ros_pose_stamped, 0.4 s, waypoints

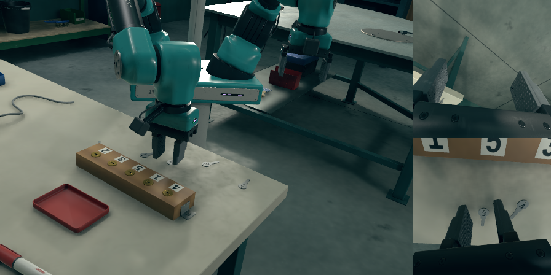R 744 -184 882, 1 0 -100, -54 -84 0, 34. L 551 169 1007, 0 0 -100, 27 96 0, 94. Camera 1447 -294 1289, -86 23 -45, 20 97 12
right_pose: {position: {x: 0.7439, y: -0.1838, z: 0.8821}, orientation: {x: 0.960, y: -0.279, z: 0.006, w: 0.001}}
right_gripper: {position: 0.0342}
left_pose: {position: {x: 0.5506, y: 0.1695, z: 1.0074}, orientation: {x: 0.136, y: 0.991, z: 0.000, w: 0.000}}
left_gripper: {position: 0.0940}

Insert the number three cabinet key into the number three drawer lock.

right_pose: {position: {x: 0.7439, y: -0.1839, z: 0.8719}, orientation: {x: 0.961, y: -0.275, z: 0.006, w: 0.001}}
right_gripper: {position: 0.0271}
left_pose: {position: {x: 0.5507, y: 0.1695, z: 1.0074}, orientation: {x: 0.136, y: 0.991, z: 0.000, w: 0.000}}
